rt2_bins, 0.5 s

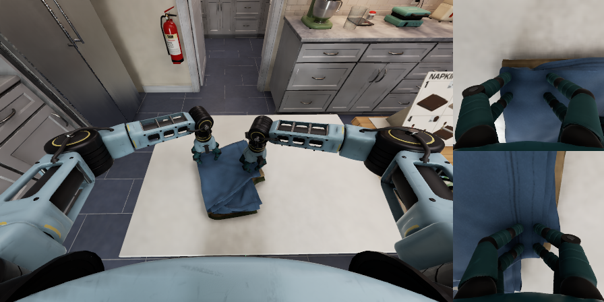R 453 -108 55, 0 0 -100, 30 -95 0, 14, tips 19 -15 131, 19 15 131, -19 15 131, -19 -15 131. L 498 86 57, 0 1 -100, 30 -95 0, 53, tips 19 35 130, 19 -34 131, -19 -34 131, -19 34 131. Base. Head 0 54. Camera 126 0 622, 58 0 -81, 0 -100 0

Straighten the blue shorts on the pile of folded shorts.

0 128 128 123 128 128 128 223 128 128 128 128 128 128 128 128 128 128 128 128 128 128 128 128 128 128 132 128 128 129 128 127 128 128 129 128 128 128 128 128 128 128 128 128
